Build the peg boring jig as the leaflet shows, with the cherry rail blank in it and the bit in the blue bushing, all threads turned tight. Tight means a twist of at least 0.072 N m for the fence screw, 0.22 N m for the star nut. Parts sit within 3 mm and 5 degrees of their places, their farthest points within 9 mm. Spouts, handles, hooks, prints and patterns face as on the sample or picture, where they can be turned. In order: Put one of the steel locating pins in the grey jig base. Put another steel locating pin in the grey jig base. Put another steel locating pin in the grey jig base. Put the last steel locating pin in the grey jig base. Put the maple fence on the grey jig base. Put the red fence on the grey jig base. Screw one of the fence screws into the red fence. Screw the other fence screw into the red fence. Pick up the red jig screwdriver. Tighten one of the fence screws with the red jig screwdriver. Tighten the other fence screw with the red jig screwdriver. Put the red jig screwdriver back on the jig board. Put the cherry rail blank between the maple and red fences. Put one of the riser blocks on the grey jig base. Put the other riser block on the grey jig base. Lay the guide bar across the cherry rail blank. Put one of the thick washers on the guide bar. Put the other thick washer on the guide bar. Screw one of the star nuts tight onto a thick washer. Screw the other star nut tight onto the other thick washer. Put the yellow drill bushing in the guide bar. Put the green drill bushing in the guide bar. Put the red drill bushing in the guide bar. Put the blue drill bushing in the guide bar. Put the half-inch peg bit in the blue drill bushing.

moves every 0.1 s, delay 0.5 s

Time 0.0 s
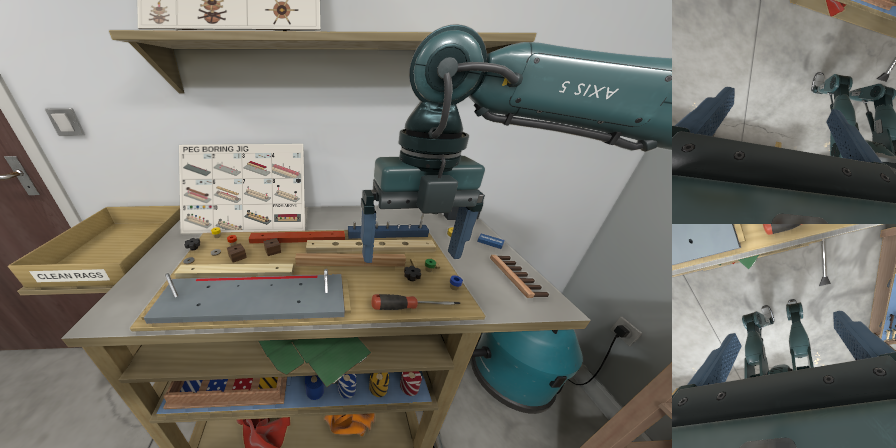C530 R527556326499600500600500507110e597515300 L370565283500600499600500507110e374526210 E496530

hold
R500497500 L500497500
R500490500e500491500 L500490500e500491500
R500482500e500482500 L500482500e500482500
R500477500e500477500 L500477500e500477500
R500476500e500477500 L500476500e500478501
R500479500e500478500 L500479500e500479500
R500486500e501482500 L500486500e500481499
R500494500
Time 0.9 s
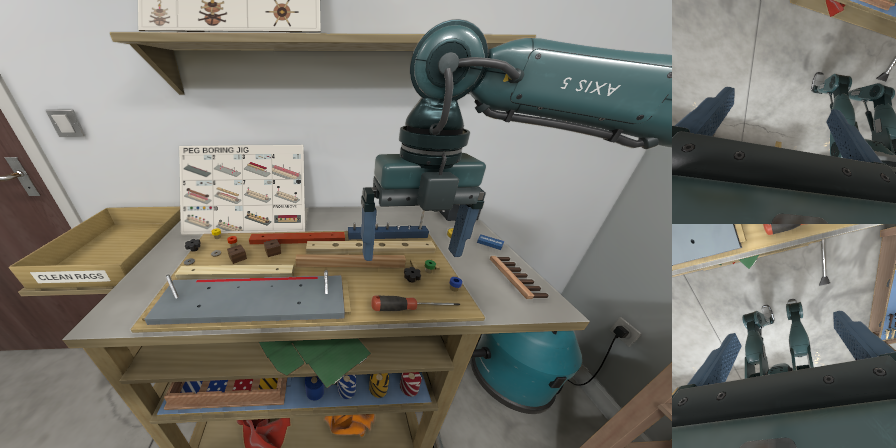C530 R527555326499600500600501507110e597516300 L370564283500600499600500507110e374527210 E496530

hold
hold
hold
hold
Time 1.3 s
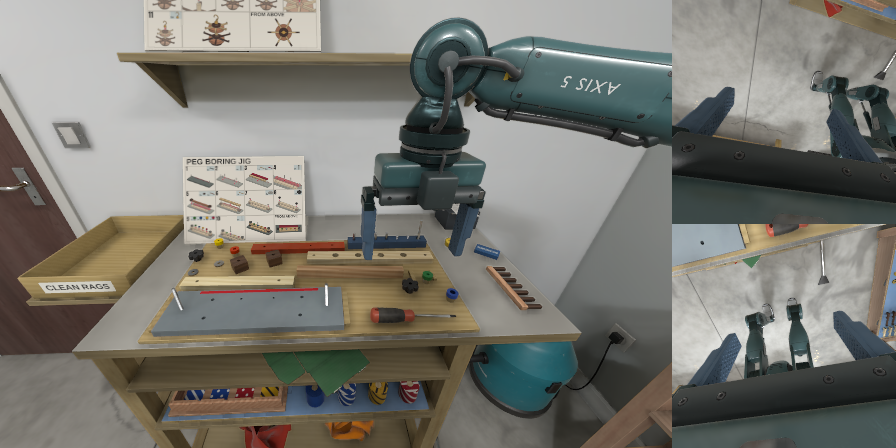C530 R527555326499600501600500507110e597516300 L370564283500600499600500507110e374527210 E496530

R500500500 B501501501
B506504508
B515511519
B526518531
B535525541
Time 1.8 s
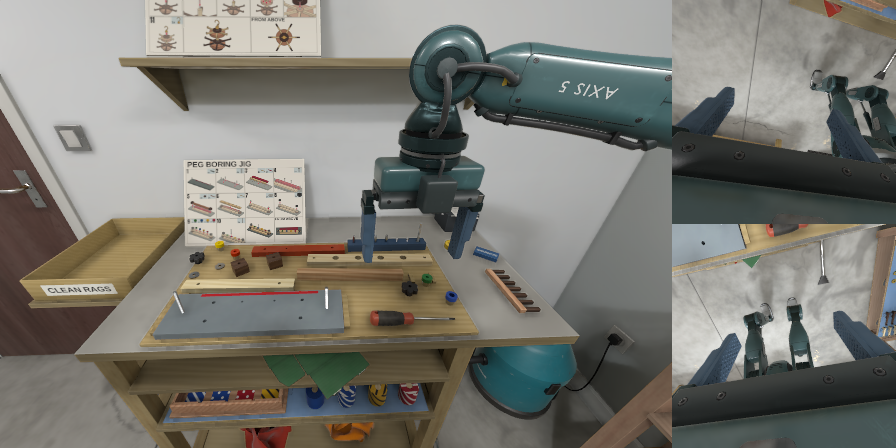C530 R527556326499600500600500507110e597515300 L370565283500600499600500507110e374526210 E496530

B541531549
B545535555
B548537559
B549538561
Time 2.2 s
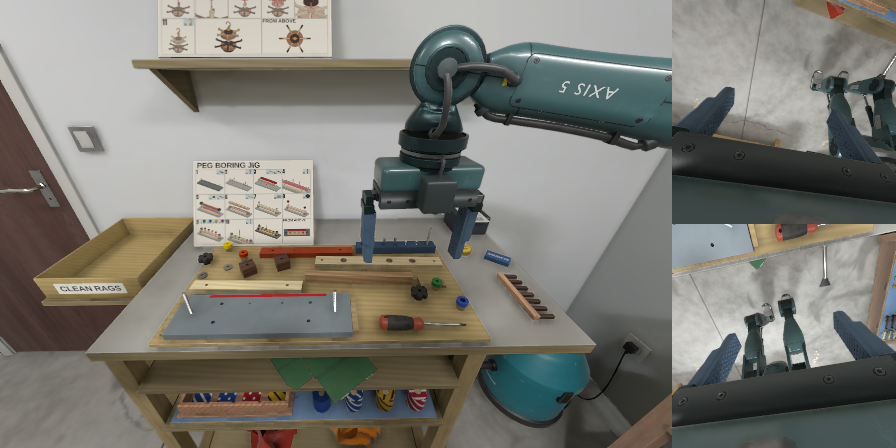C530 R527556326499600501600501507110e598515298 L370565283500600500600500507110e374526210 E496530

B548537560
B545534556
B540530549
B534525541
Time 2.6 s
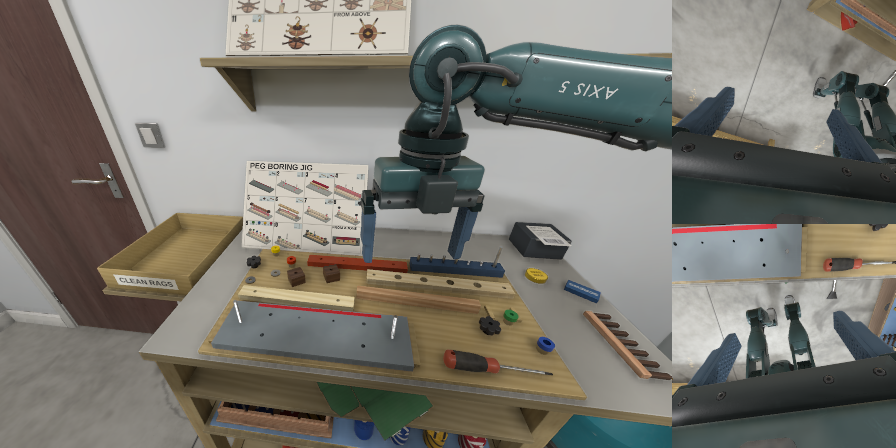C530 R527556326499600500600501507110e600515296 L370565283500600500600500507110e375526210 E496530

B526519531
B516512520
B506505509
hold
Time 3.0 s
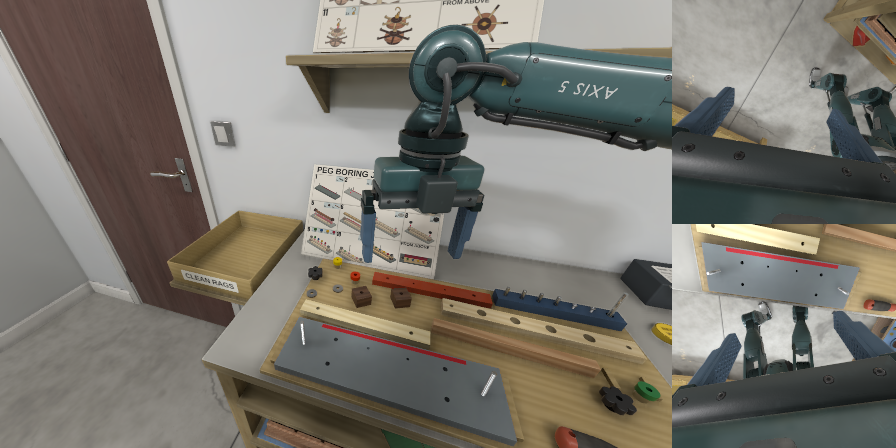C530 R527556326500600500600500507110e600515296 L370565283500600499600500507110e376526210 E496530

hold
hold
hold
hold
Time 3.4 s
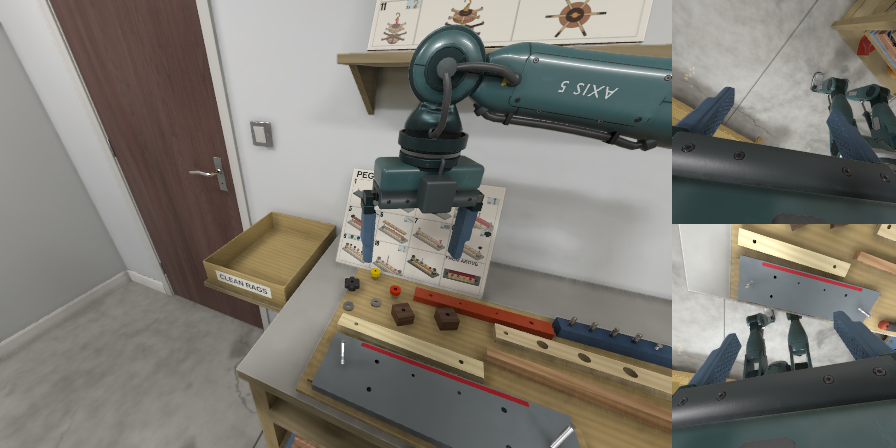C530 R527556326500600500600500507110e598515299 L370565283500600499600500507110e375526209 E496530

hold
E498501
E481507
E451519
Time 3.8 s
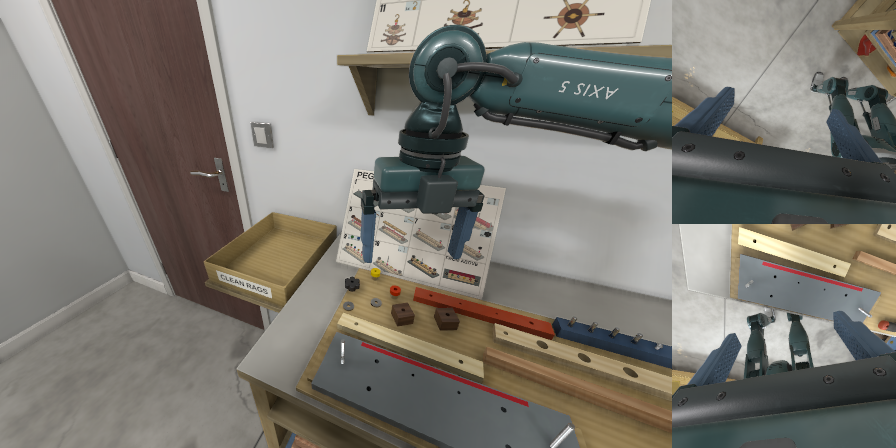C530 R527556326500600500600500507110e597515300 L370565283500600499600500507110e374526210 E496530

E419531
E398539
E397539
E418531
hold
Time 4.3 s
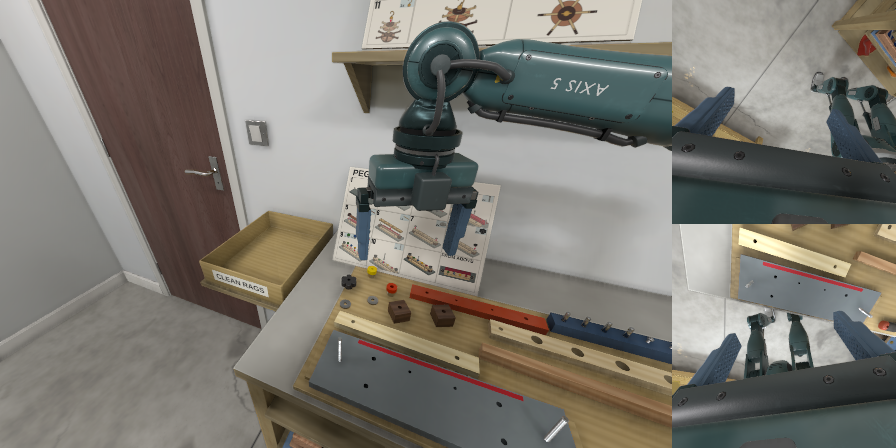C531 R524556327499600500599500511110e594515304 L368565278500600499599500511110e375525205 E494531

hold
hold
hold
hold
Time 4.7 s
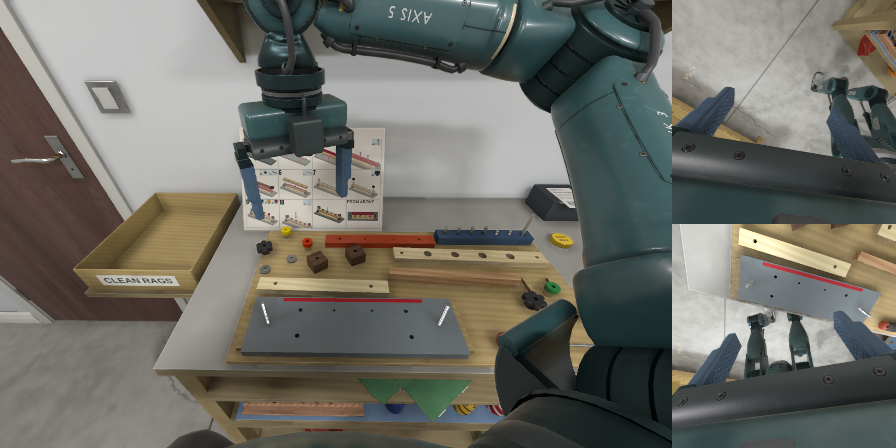C539 R485553328499600500587500549110e559512335 L361562223500600500587500549110e395523158 E471539

hold
hold
R509506509500502500460
R519513518500503500460
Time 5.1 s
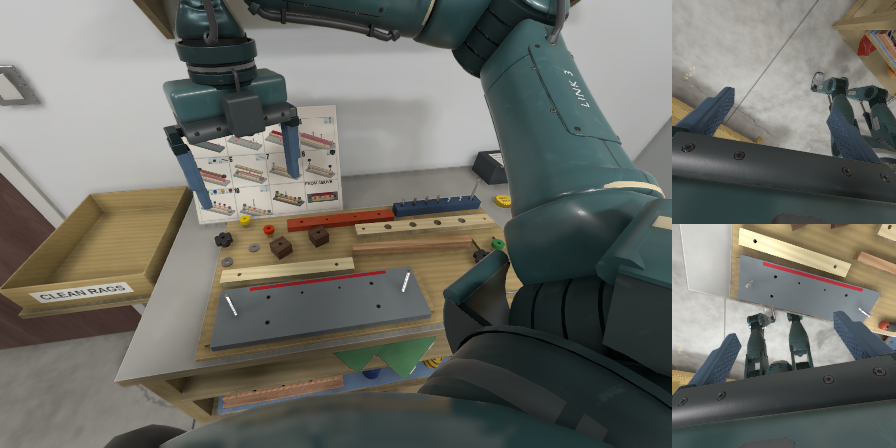C542 R474552326499600500581500559110e546511341 L363561206500600500581500559110e405522146 E464542

R528520527500505500460
R533523533500506500460
R535525535500506500460e537520500
R536525535500506499460e536518497
R536524535500507499460e534517495
R536525535500507500461
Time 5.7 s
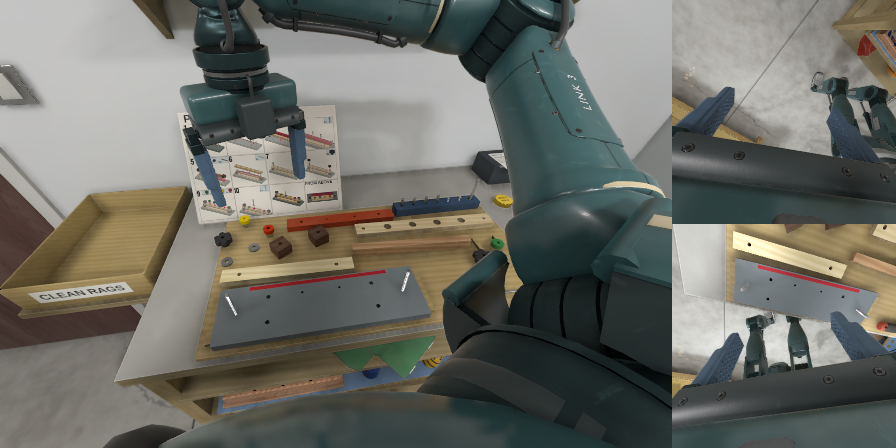C542 R478555329499600500582500557100e551514342 L363562206501600500581500559110e405522146 E464542

R535525535500506500500
R535525535500506499500
R535525535501506499500
R535525535501507500500
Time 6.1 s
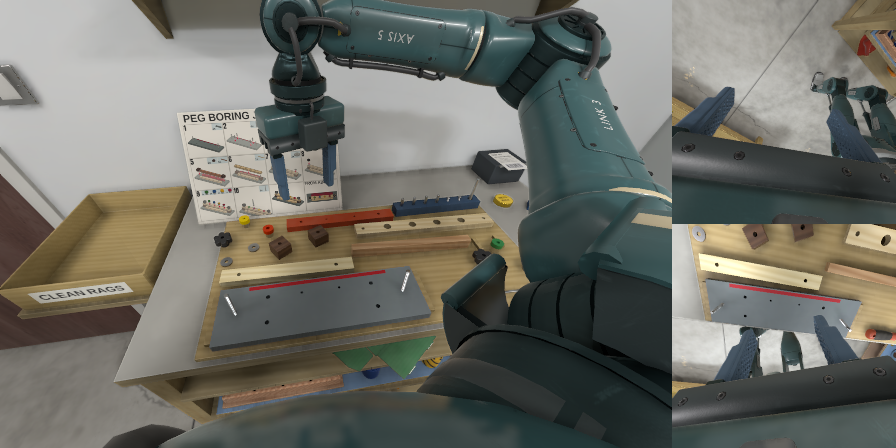C542 R492565344499600500587501550064e566522342 L363561206500600500581500559110e405522146 E464542

R536524535500507500500
R536524535500506500500
R535525535501506499500
R535525534501506499500e507505496
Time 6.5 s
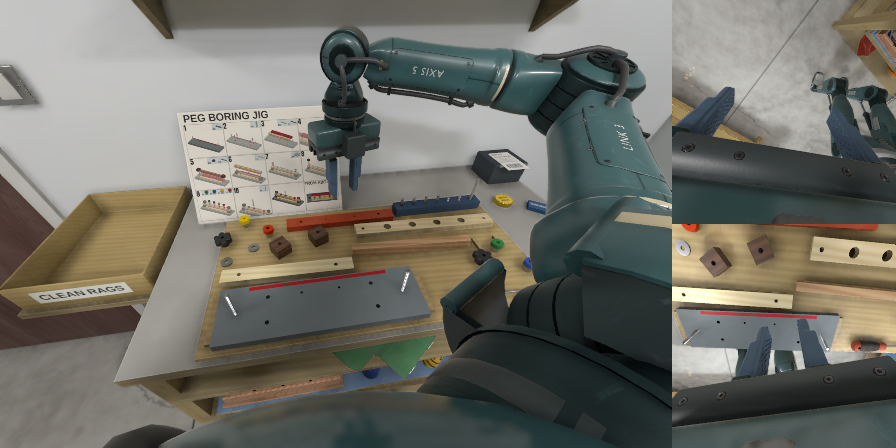C542 R507576359500600499591501541028e578530339 L363561206500600500581500559110e405522146 E464542

R535525535500507500500
R535524535500507500500
R536525535500506500500
R534524534501506499500
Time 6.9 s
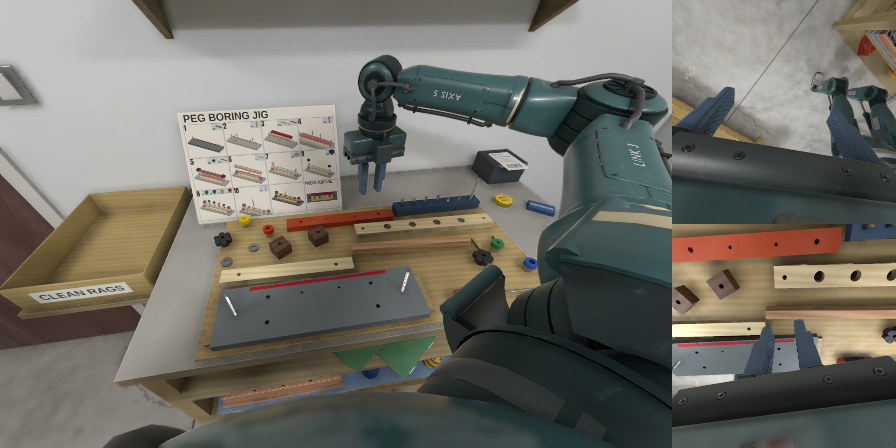C542 R522586374499600499595501532025e586536336 L363561206500600500581500559110e405522146 E464542

R528520528501505499500
R520514520501504500500
R510507511
hold
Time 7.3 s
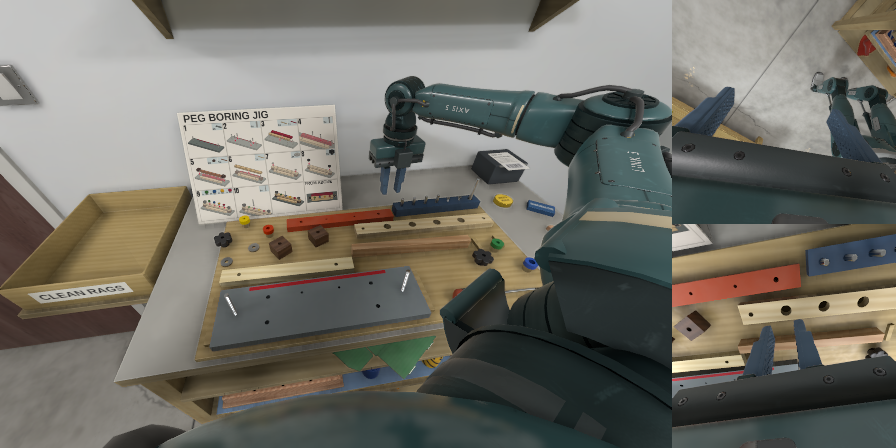C542 R536597389500600499597501523025e588539335 L363561206500600500581500559110e405522146 E464542

hold
hold
R499507503
R497515505500499500500
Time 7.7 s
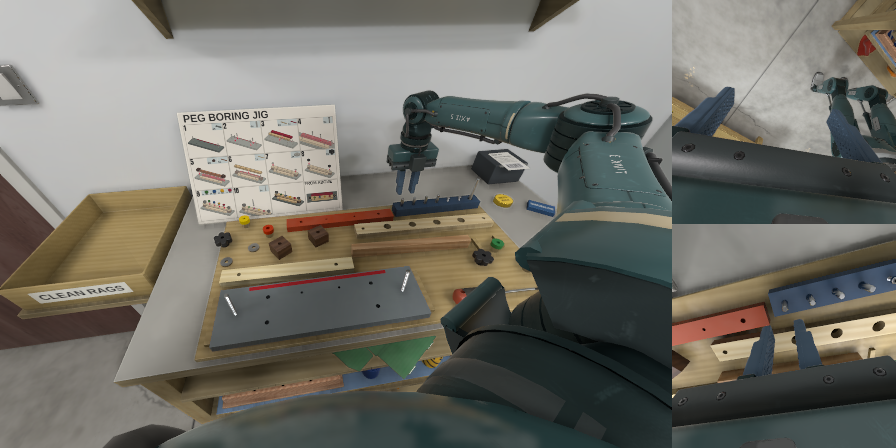C542 R549606401500600500599500516025e586541336 L363561206500600500581500559110e405522146 E464542

R497519504
R498518502
R499516501
R500514500
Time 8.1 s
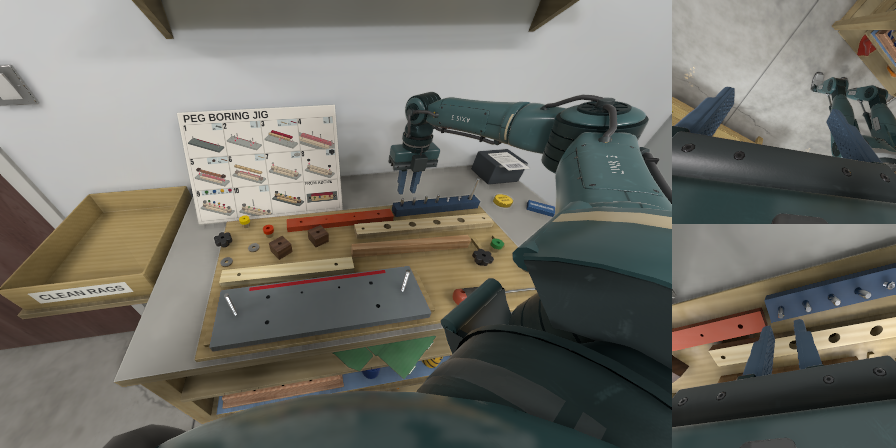C542 R549606402500600500599500515025e586542337 L363561206500600500581500559110e405522146 E464542

R500509500
hold
hold
R500500500500500500476
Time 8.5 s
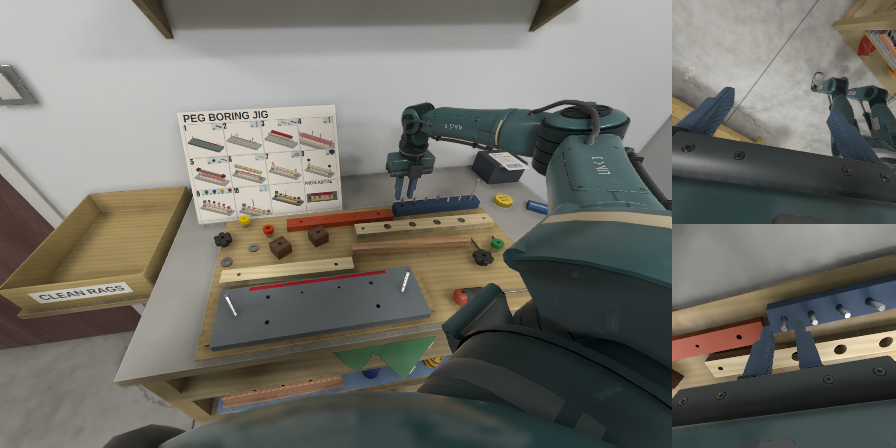C542 R548613403500600500599500516025e583544338 L363561206500600500581500559110e405522146 E464542

hold
hold
hold
hold
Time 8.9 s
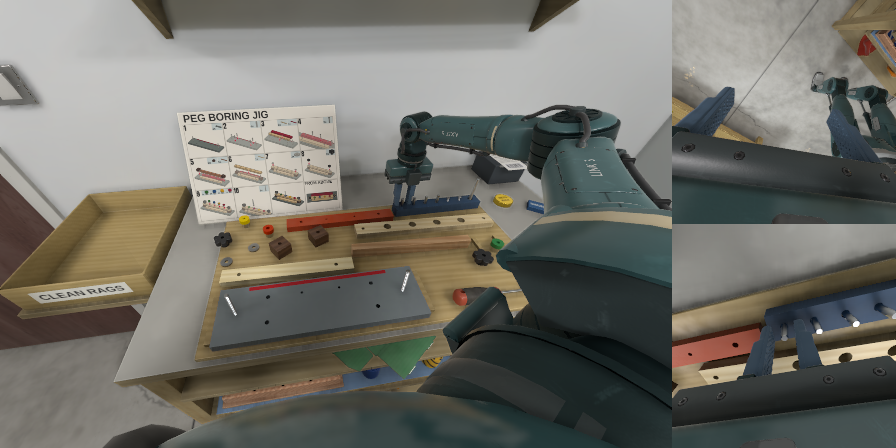C542 R548617403500600500599500516025e583545339 L363561206500600500581500559110e405522146 E464542

hold
hold
hold
R499488499
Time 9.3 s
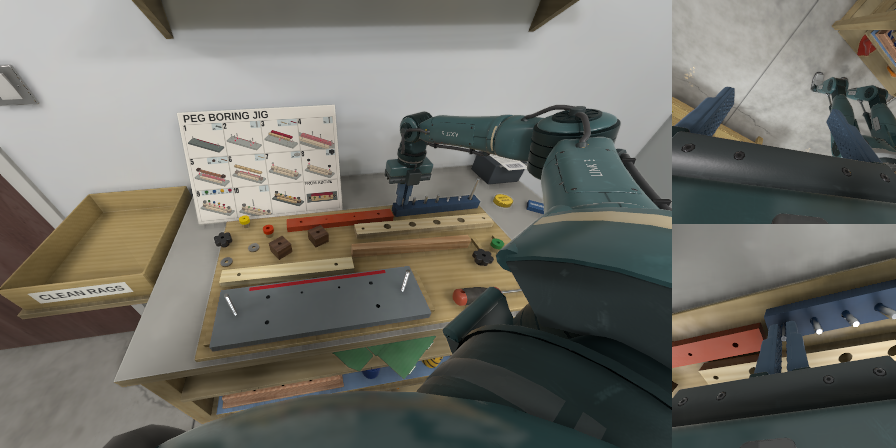C542 R548617403500600500599500516007e583545339 L363561206500600500581500559110e405522146 E464542

R496477497e503489497
R484477486
R470485473
R463492466
R460497463
R458499462
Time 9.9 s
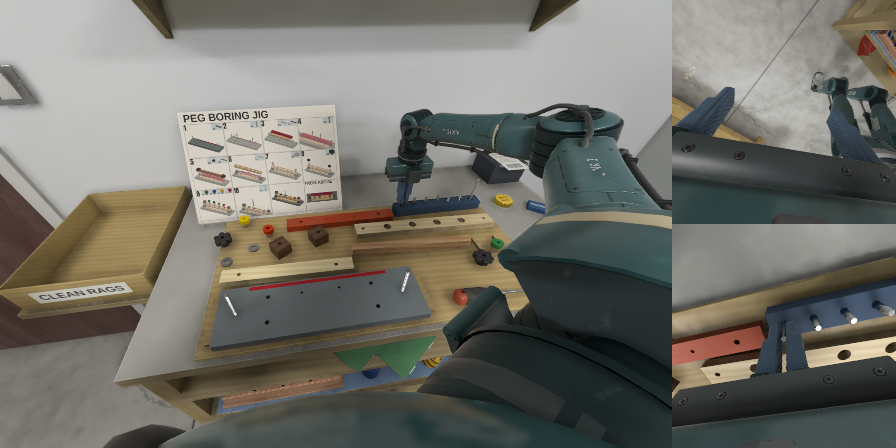C542 R548614403500600500599500516007e583544338 L363561206500600500581500559110e405522146 E464542

R457499462
R458499462
R458499462e485496508
R458500462e482494509
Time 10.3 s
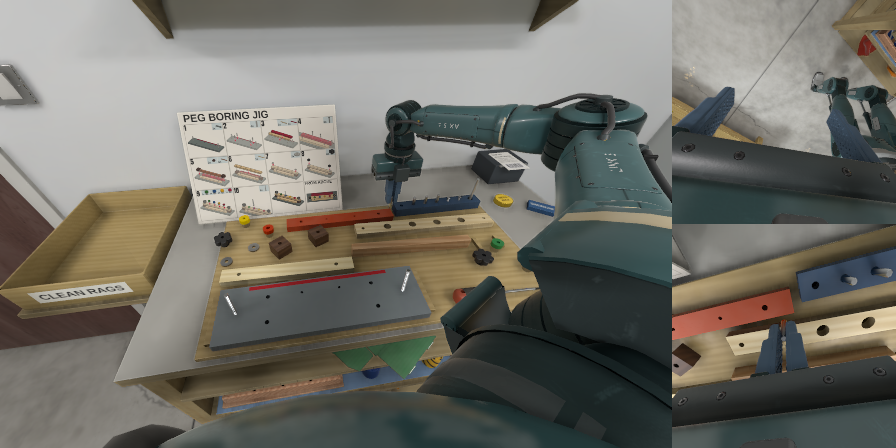C542 R536608392500600500599500516007e585541337 L363561206500600500581500559110e405522146 E464542

R458500462e478493510
R458501462
R458501462
R458502462500500501500
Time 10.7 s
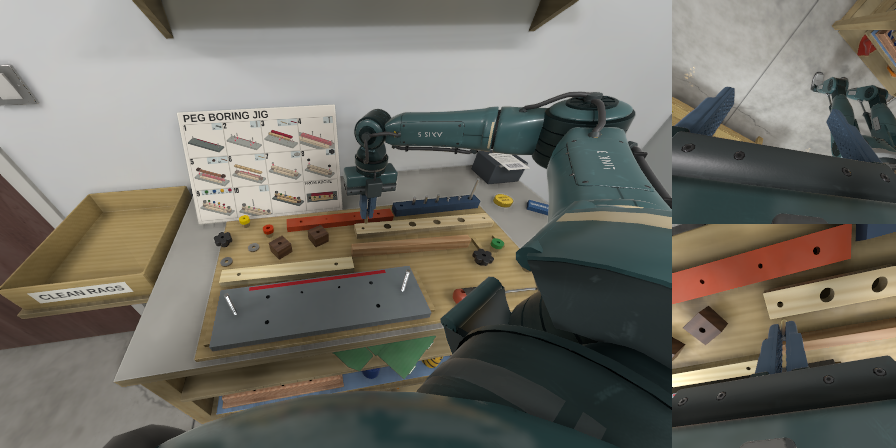C542 R518608376500600500599500516007e583541339 L363561206500600500581500559110e405522146 E464542

R458503462
R458503462
R458503462e458498507
R459503462e453498504
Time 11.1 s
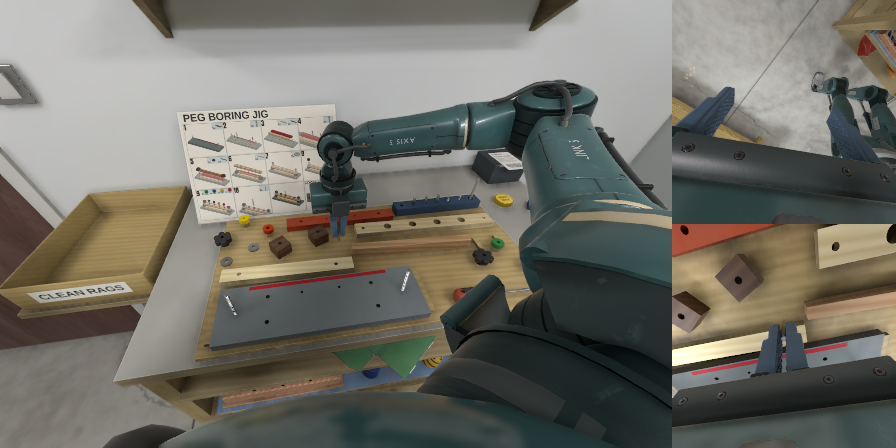C542 R500608359501600500599499516007e573538343 L363561206500600500581500559110e405522146 E464542

R461503464e453498501
R468504470
R477505479499500501500
R488504489
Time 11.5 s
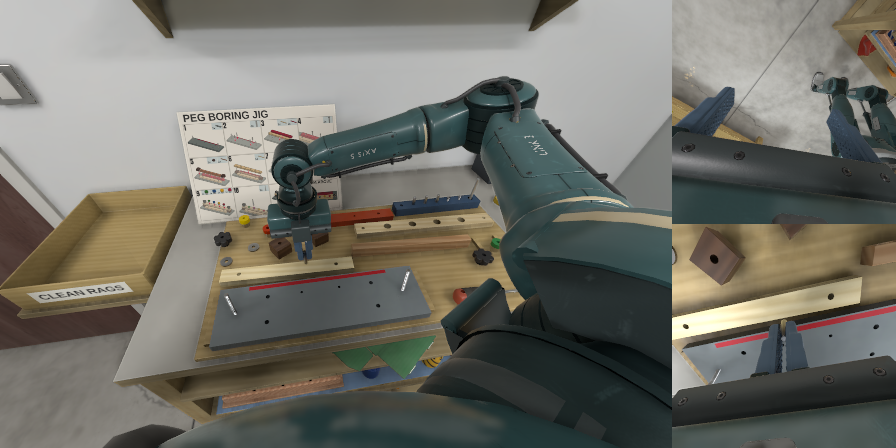C542 R482609343500600500599500516007e558538347 L363561206500600500581500559110e405522146 E464542

hold
hold
hold
hold
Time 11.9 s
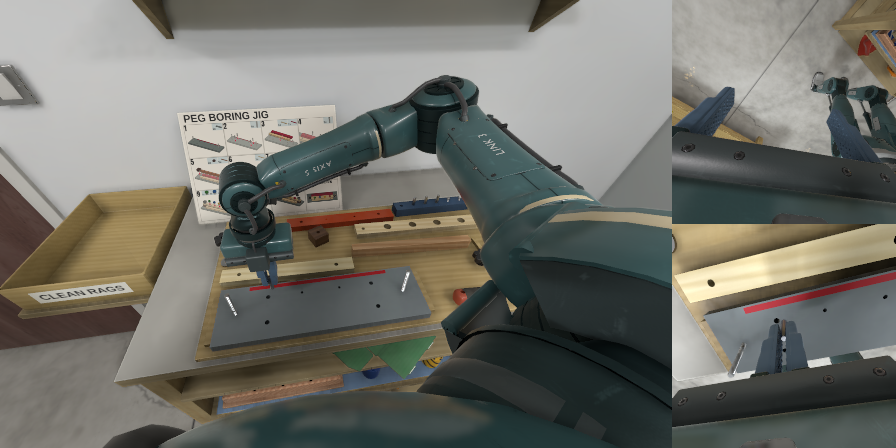C542 R468611329500600500599500516007e539538348 L363562206500600500581500559110e405522146 E464542

R500505502
R501509503
R501510503
R500508502
R500507500
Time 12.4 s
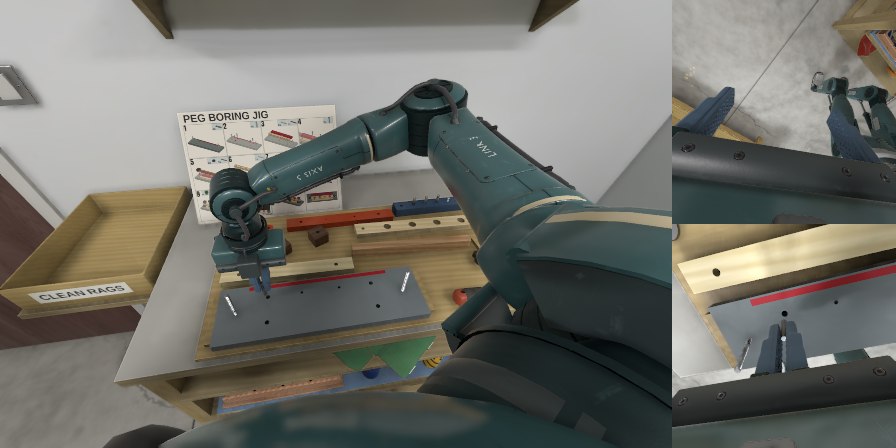C542 R466612328500600500599500516007e536538348 L363561206500600500581500559110e405522146 E464542

R501506499500500499500
R501506500
R501507500
R501506500
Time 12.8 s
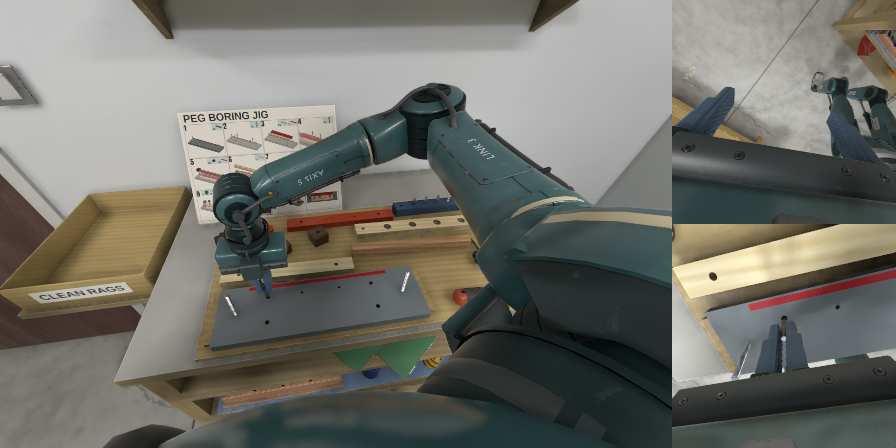C542 R466614328500600500599500516007e536540348 L363561206500600500581500559110e405522146 E464542

hold
hold
R501508500
R502512500
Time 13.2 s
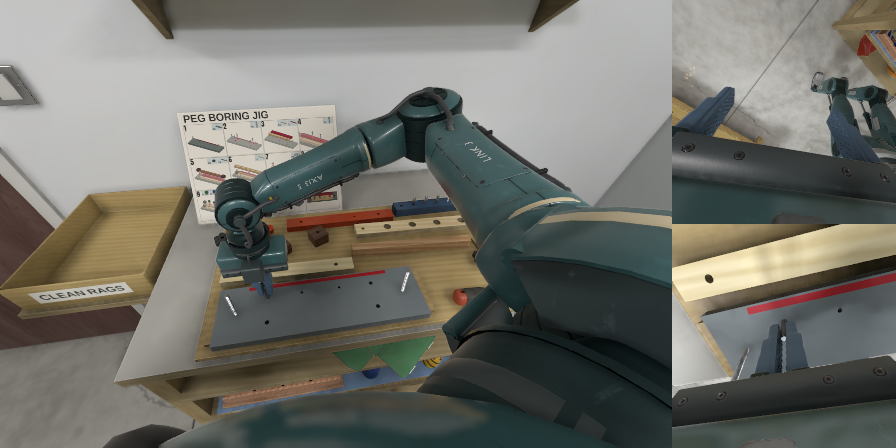C542 R466616329500600500599500516007e535541348 L363561206500600500581500559110e405522146 E464542

R502515500
R502516500
hold
R502510500
hold
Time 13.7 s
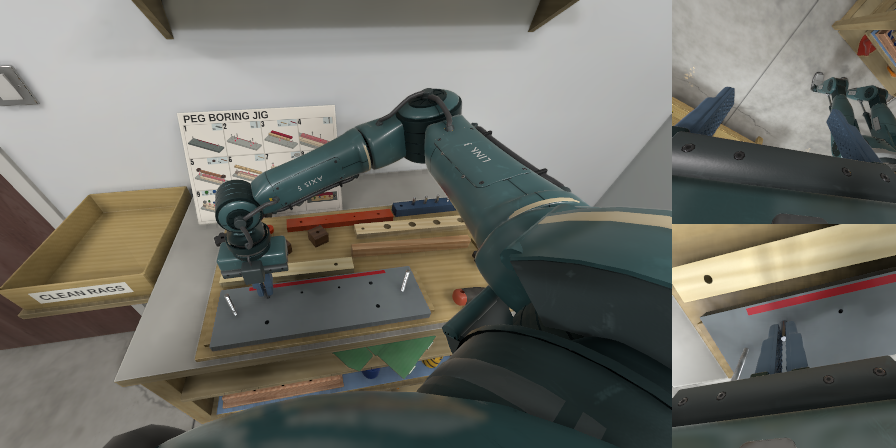C542 R466617329500600500599500516007e535541348 L363562206500600500581500559110e405522146 E464542

hold
R501504500
R500501500500500500500
R500500500
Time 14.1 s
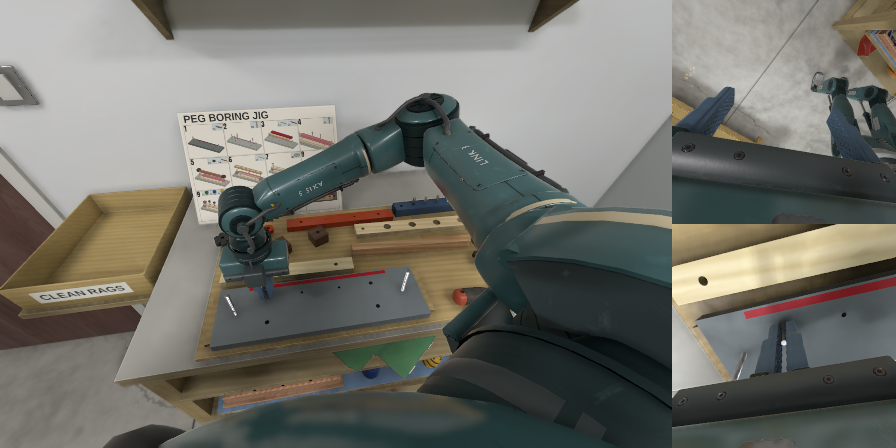C542 R466619329500600500599500516007e535543348 L363562206500600500581500559110e405522147 E464542

R500500500500500500510
hold
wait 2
R500498500
R500492500
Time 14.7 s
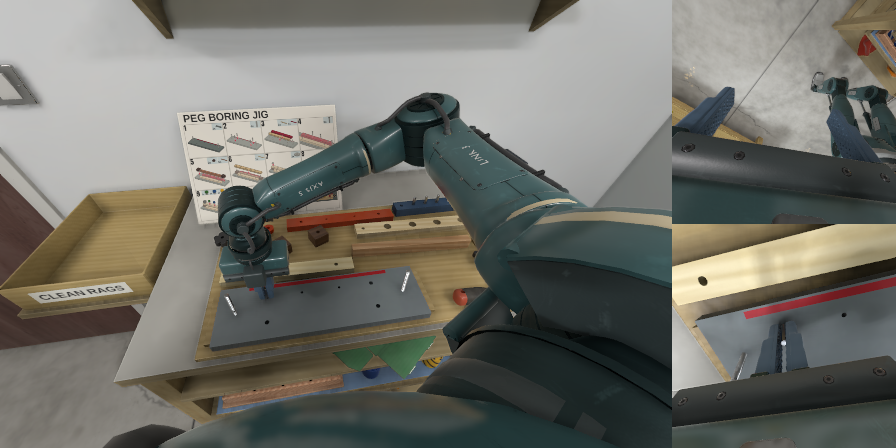C542 R466619329500600500599500516007e535543348 L363561206500600500581500559110e405522146 E464542

R499485500
R500482500
R500484500
R500490500
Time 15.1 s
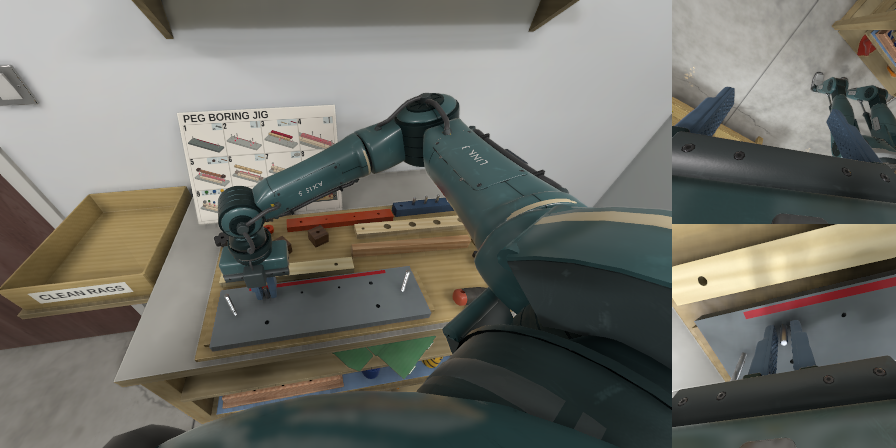C542 R466619329500600500599500516017e535543348 L363561206500600500581500559110e405522146 E464542

hold
hold
R500500500500500500483
hold
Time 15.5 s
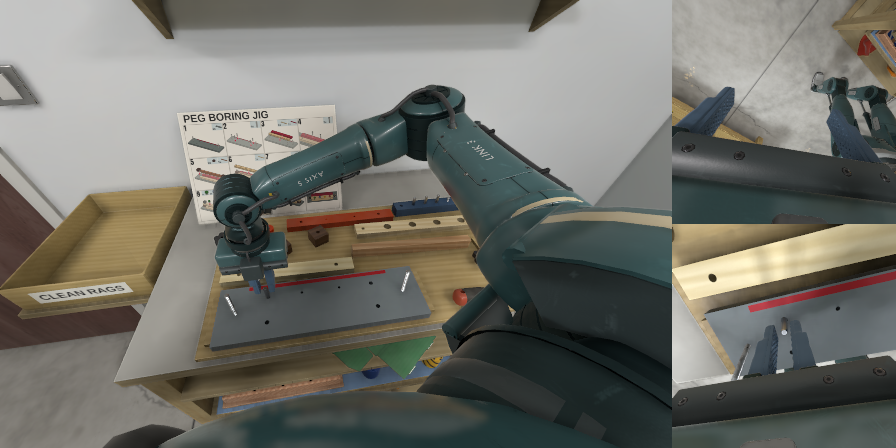C542 R466613329500600500599500516017e536540348 L363561206500600500581500559110e405522146 E464542

hold
hold
R500501500
R500504500
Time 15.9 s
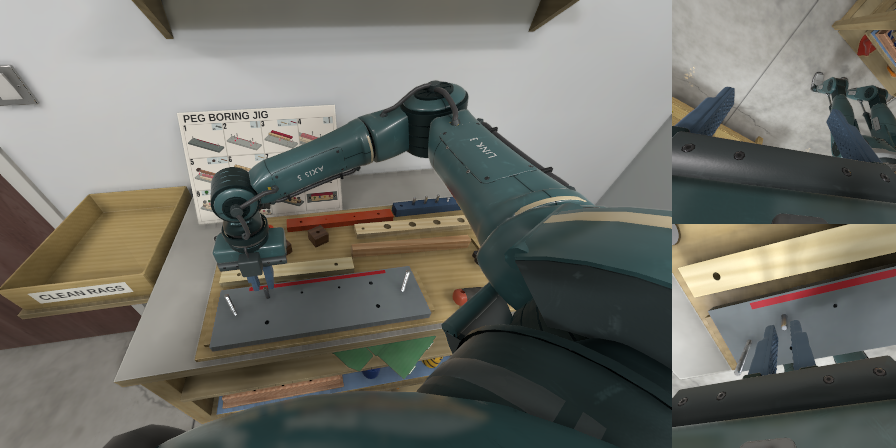C542 R466612329500600500599500516017e536539348 L363561206500600500581500559110e405522146 E464542

R500507500
R501509500500500499500e498502500
R502510500e499500500
R502512500
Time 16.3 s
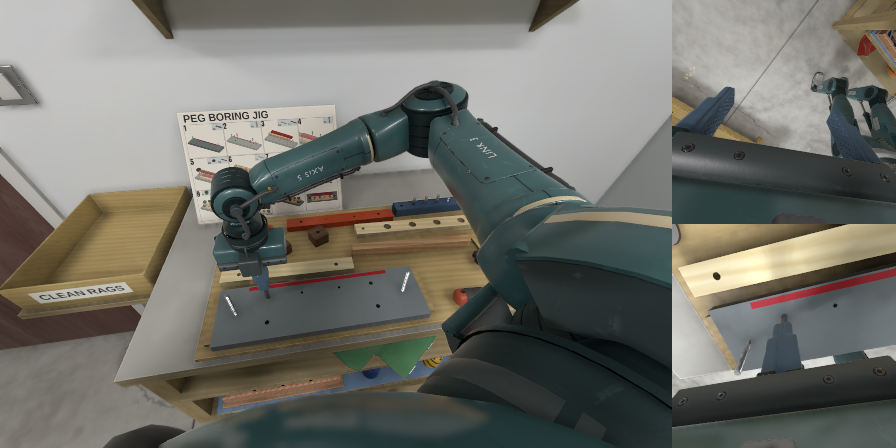C542 R466612329500600500599500516000e536539348 L363561206500600500581500559110e405522146 E464542

R502514500
R502515500499500499500
R503515499
hold
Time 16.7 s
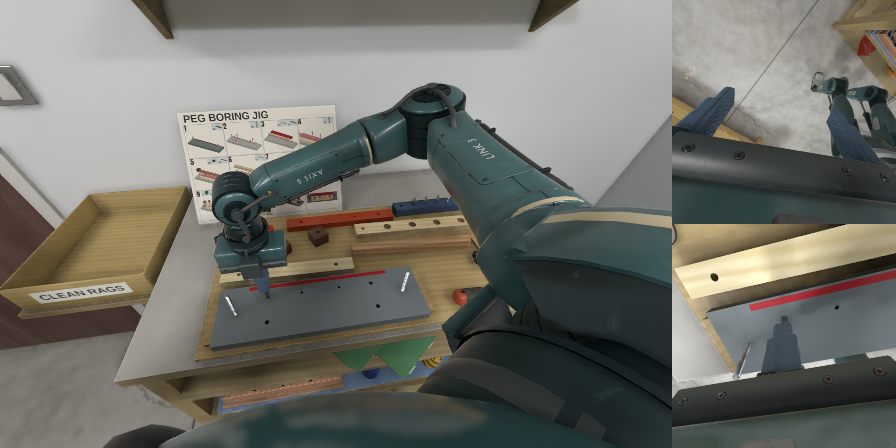C542 R466613329500600500599500516000e536540348 L363561206500600500581500559110e405522146 E464542

hold
hold
R501504500
R502495502500500500500
